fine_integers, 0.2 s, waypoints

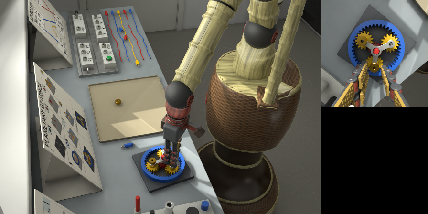R 303 512 89, 0 0 -100, -33 -94 0, 29. Base. Camera 265 1357 1085, 8 -73 -67, -99 -14 4
30334,51157,8880,-30923,5325,27,2886,0,0,0

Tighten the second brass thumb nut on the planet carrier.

30347,51058,8905,-31274,-2724,56,2885,-12,-15,0
